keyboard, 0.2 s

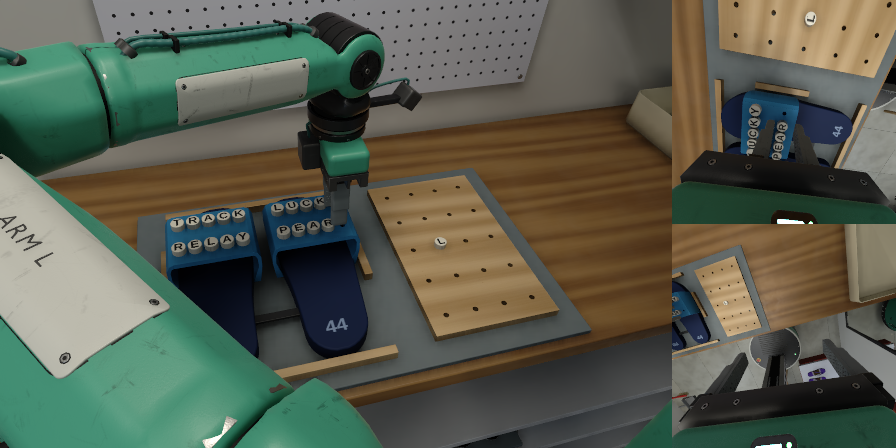R 419 165 484, 0 100 0, 99 0 15, 110. L 10 447 502, 0 100 -1, 25 -1 -97, 28. Camera 565, 2 69 72, 100 -3 0

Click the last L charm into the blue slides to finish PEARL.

L> d36 f4 w5
